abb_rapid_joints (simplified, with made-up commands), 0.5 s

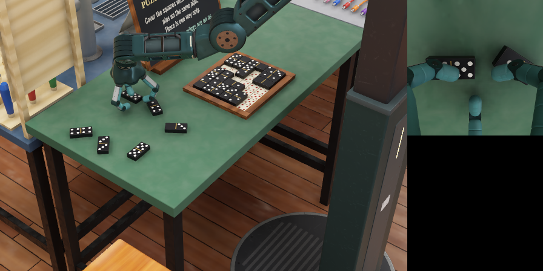R joints -35 35 49 -41 -74 -111, 525 211 10, -6 -12 -99, -87 48 -1, 46, tips 0 -31 136, 27 16 136, -27 16 136. Torso joints 726. Base. Camera -582 1295 1168, 48 -60 -64, -79 -62 0
MoveAbsJ [-34.6,35.2,48.5,-40.7,-73.8,-110.9], v10, fine, tool0;
g_MoveTo 46.3;
Set_thumb [0.0,-31.3,135.8];
Set_index [27.4,15.8,136.4];
Set_middle [-27.2,15.7,136.3];
Set_torso [726.1];
Set_base [0.0,0.0,0.0];

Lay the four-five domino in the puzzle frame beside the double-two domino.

MoveAbsJ [-37.2,34.7,51.5,-40.2,-77.6,-110.8], v50, fine, tool0;
g_MoveTo 47.0;
Set_thumb [0.0,-32.3,137.8];
Set_index [27.6,15.5,136.3];
Set_middle [-27.5,16.0,136.2];
Set_base [0.1,0.0,0.0];
